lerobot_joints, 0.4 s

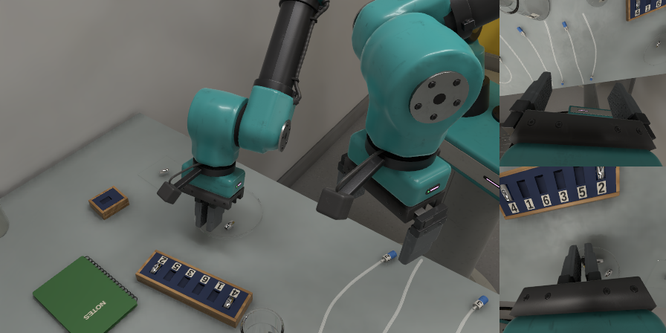R joints -17 55 85 -28 34 6, 754 -52 59, 23 13 -96, 51 -86 0, 10. L joints -13 32 87 -21 66 23, 658 221 260, 0 0 -100, 0 -100 0, 94. Camera 974 453 664, -39 -64 -66, -85 52 -1
{"right_j1.pos": -16.7, "right_j2.pos": 54.7, "right_j3.pos": 84.7, "right_j4.pos": -28.1, "right_j5.pos": 34.3, "right_j6.pos": 6.4, "right_grip.pos": 11, "left_j1.pos": -12.9, "left_j2.pos": 32.3, "left_j3.pos": 87.5, "left_j4.pos": -21.3, "left_j5.pos": 66.4, "left_j6.pos": 22.6, "left_grip.pos": 100}

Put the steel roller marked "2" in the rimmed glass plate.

{"right_j1.pos": -15.2, "right_j2.pos": 48.4, "right_j3.pos": 100.5, "right_j4.pos": -36.4, "right_j5.pos": 26.1, "right_j6.pos": 14.7, "right_grip.pos": 0, "left_j1.pos": -12.9, "left_j2.pos": 32.3, "left_j3.pos": 87.5, "left_j4.pos": -21.4, "left_j5.pos": 66.4, "left_j6.pos": 22.6, "left_grip.pos": 100}
